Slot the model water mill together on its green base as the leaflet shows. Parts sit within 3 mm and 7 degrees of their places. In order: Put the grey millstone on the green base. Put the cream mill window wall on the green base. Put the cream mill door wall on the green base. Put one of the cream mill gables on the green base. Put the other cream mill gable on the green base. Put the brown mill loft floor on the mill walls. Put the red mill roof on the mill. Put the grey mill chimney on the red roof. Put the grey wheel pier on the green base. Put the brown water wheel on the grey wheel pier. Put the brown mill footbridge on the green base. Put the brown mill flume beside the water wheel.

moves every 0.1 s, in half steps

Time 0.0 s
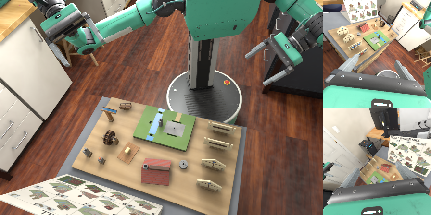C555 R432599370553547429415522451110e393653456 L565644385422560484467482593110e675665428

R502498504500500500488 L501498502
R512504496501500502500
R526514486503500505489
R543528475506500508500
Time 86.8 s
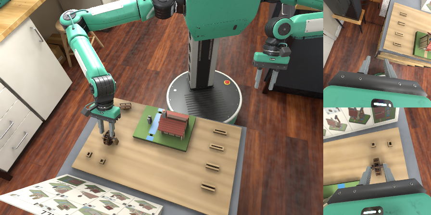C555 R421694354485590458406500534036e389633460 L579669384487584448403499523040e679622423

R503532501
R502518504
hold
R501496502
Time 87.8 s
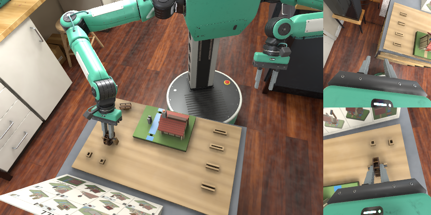C555 R421698354485590458406500534017e389634460 L579669384487584448403499523040e679622423

R501484502
R501468502
R504450503
R512440505
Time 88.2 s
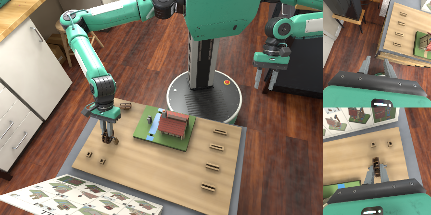C555 R421692354485590458406500534017e389633460 L579669384487584448403499523040e679622423

R540442515
R568454525
R584468530
R589478532e507508467
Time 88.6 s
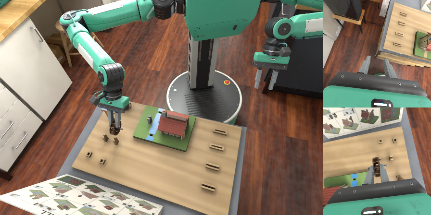C555 R434682359485589458406500534017e389633458 L579669384487584448403499523040e679622423

R590488534
R591494535
R591500535
R590504534
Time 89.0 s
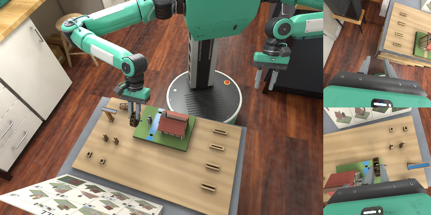C555 R454680366485590458406500534017e392637449 L579669384487584448403499523040e679622422

R585514532
R577524529
R549532519e522518461
R521536509
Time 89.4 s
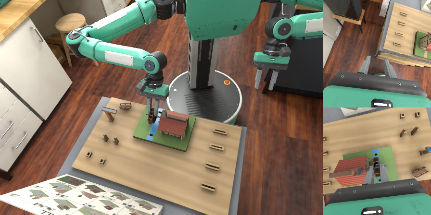C555 R470686371485590458406500534017e397642439 L579669384487584448403499523040e679622422

R505522504
R501506502500500500500
hold
hold
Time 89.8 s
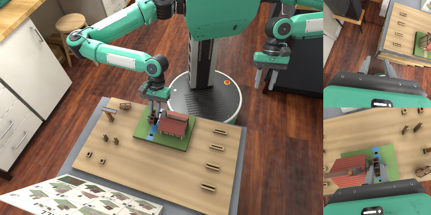C555 R471689372485590458406500534017e397643438 L579669384487584448403499523040e679622422

hold
R501502502
R501506502501500502500
R501508502
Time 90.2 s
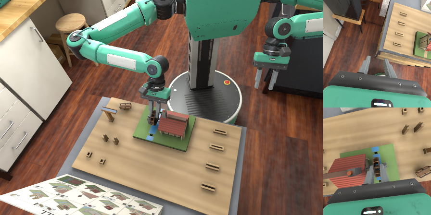C555 R471690372485590459406499534017e397643438 L579669384487584448403499523040e679622423

R501508502
R499508503
R499506503
R501506502
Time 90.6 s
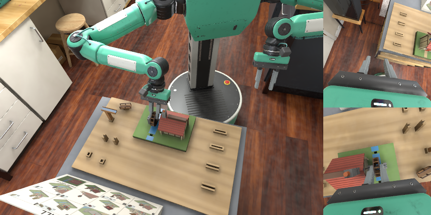C555 R470692372485590459406499534017e397644438 L579669384487584448403499523040e679622423

R503508501
hold
hold
R501498502
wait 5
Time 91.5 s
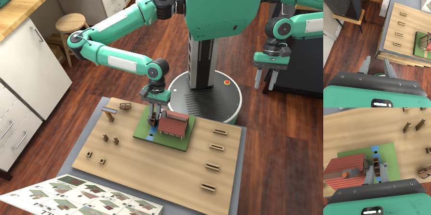C555 R470693372485590459406499534017e398644438 L579669384487584448403499523040e679622423

R501498502500500500510
hold
hold
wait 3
R501484502
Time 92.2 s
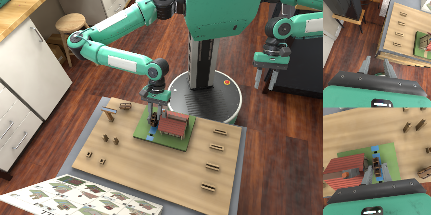C555 R470693372485590459406499534027e398644438 L579669384487584448403499523040e679622423

R499468503
R497452506500504500500
R488442511500512500503
R467460524502532499500
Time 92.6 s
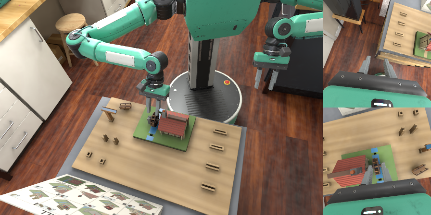C555 R469684373483590460407500538029e397642439 L579669384487584448403499523040e679622423

R450486538504552498503
R442502544504558498500
R442506544504558498503
R444510543503560496500
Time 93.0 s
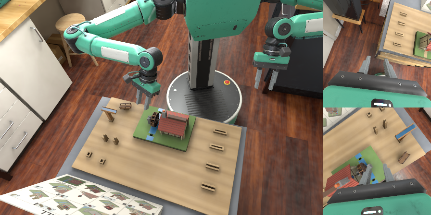C555 R457683382471591472431500572035e394639445 L579669384487584448403499523040e679622423

R445516545503560496500
R443522546501558497500
R446526547501558497505
R449534545503558496500
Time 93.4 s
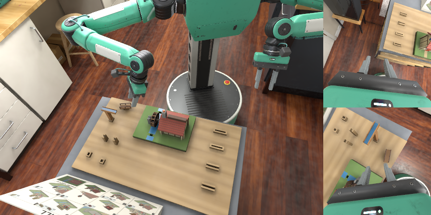C555 R444688391464593488470501595040e390636455 L579669384487584448403499523040e679622423

R454542541503552496500
R468544529501536497500
R486538516499518498500
R497520506500506500500
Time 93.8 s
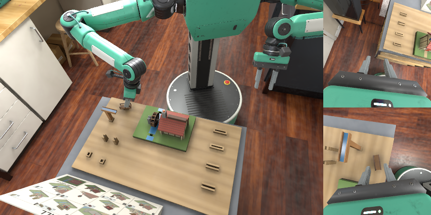C555 R437698398465594499498501600040e389634461 L579669384487584448403499523040e679622423

hold
hold
hold
R501514502
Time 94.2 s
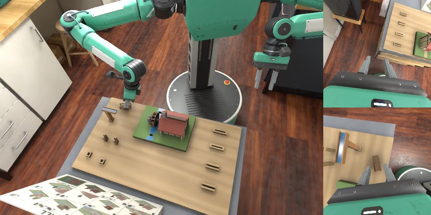C555 R437699398465594499499501600040e389634461 L579669384487584448403499523040e679622423

R500528500
R502530499
R503524501
R502512504
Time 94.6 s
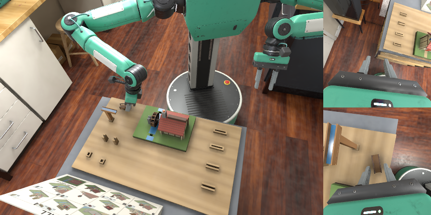C555 R437706397465594499499500600040e389636459 L579669384487584448403499523040e679622423

R502502504
hold
R501498502498500501460
hold
